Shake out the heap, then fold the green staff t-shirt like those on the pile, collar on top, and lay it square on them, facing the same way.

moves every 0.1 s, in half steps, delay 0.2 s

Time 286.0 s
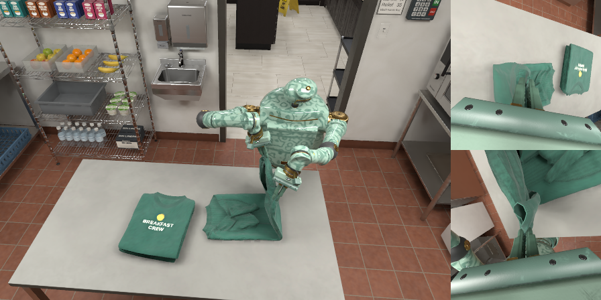C542 R548760524537593495408537513004e474736568 L552766465458586472410465527006e620751527

hold
hold
hold
hold
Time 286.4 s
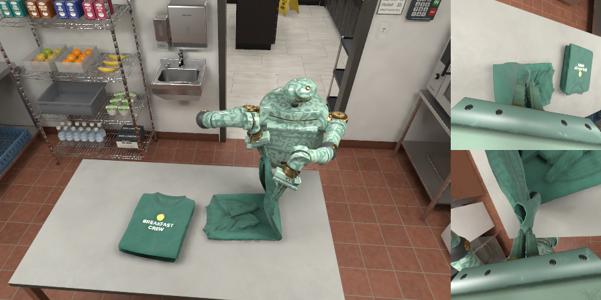C542 R548760524537593495408537513004e474736568 L552766465458586472410465528006e620751527

hold
R504498501 L504498501 B500499500
B500498500
R506498501 L506500501 B500497500
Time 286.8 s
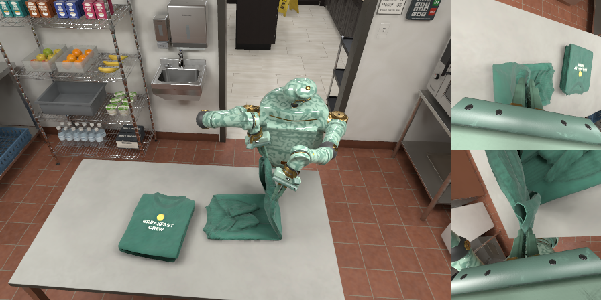C542 R548760524537593495408537513004e474736568 L552766465458586472410465528006e620751527

R506498501 L506500501 B500497500
R510500502 L508498500 B500496500
R510500502 L510498500 B501496500
R512498500 L512498500 B501495500
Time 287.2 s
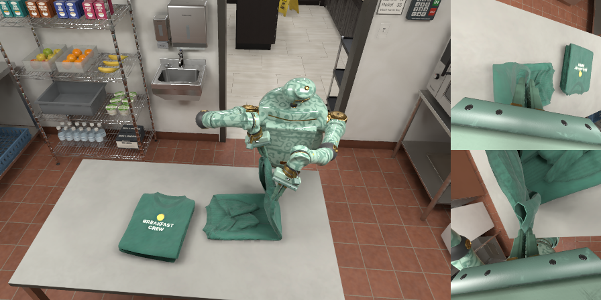C542 R548760524537593495408537513004e474736568 L552766465458586472410465528006e620752526

R513498499 L512498500 B501494500
R514498501 L514498501 B500493500
R514498503 L516498501 B500492500
R518498502 L518500500 B500491500
